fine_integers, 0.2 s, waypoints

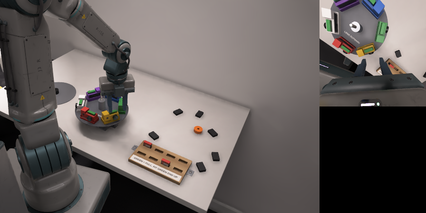R 380 -75 140, 0 0 -100, 53 -85 0, 39. Camera -363 -355 759, 78 14 -61, 23 -97 8
37988,-7470,13975,30191,8622,19,3905

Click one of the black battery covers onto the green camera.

39443,-12868,11810,29731,10054,-35,3905
